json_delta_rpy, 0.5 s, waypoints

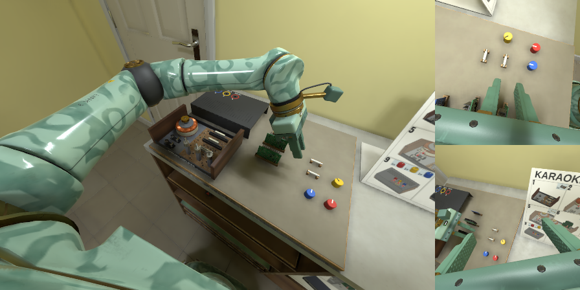R 478 -276 1179, 66 24 -71, 34 -94 0, 110. L 502 -66 951, -8 -53 -84, -99 14 1, 24. Base. Head 24 49. Camera 183 31 1264, 59 27 -76, 41 -91 0

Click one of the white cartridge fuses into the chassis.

{"right": {"position": {"x": 0.0, "y": 0.4, "z": 0.1}, "rotation": {"roll": 0.1, "pitch": 0.0, "yaw": 0.1}}, "left": {"position": {"x": 2.0, "y": -49.2, "z": -34.7}, "rotation": {"roll": -2.8, "pitch": -0.1, "yaw": -1.6}}, "base": {"forward": 0.0, "left": -0.1, "turn_left": 0.0}}
